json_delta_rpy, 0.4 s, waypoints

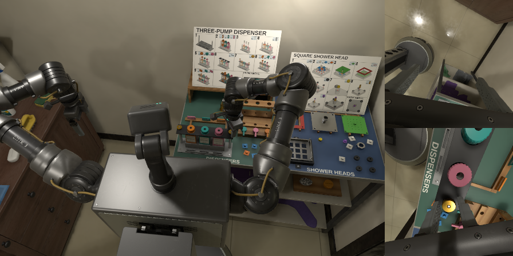R 493 -189 994, 0 0 -100, 88 47 0, 33. L 380 420 1166, 0 0 -100, 99 16 0, 110. Base. Camera -260 -150 2057, 58 11 -81, 11 -99 -6

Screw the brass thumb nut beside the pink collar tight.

{"right": {"position": {"x": 0.1, "y": 0.2, "z": 0.1}, "rotation": {"roll": 0.0, "pitch": 0.0, "yaw": 25.1}, "grip": 0.17}, "left": {"position": {"x": 0.0, "y": 0.2, "z": -0.1}}, "base": {"forward": 0.1, "left": 0.0, "turn_left": 0.0}}
